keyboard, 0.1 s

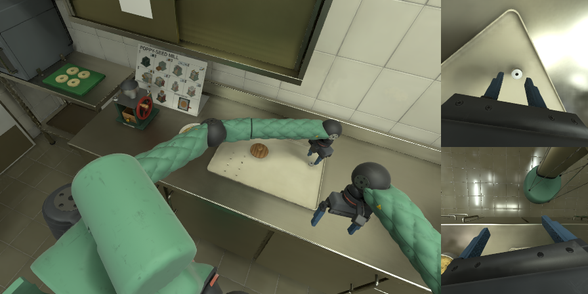R 388 730 275, -15 96 -25, -98 -11 16, 110. L 501 944 691, 0 100 0, 38 0 -92, 45. Base. Camera 999, 4 79 62, 100 -5 0

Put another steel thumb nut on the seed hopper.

L> f10 s3
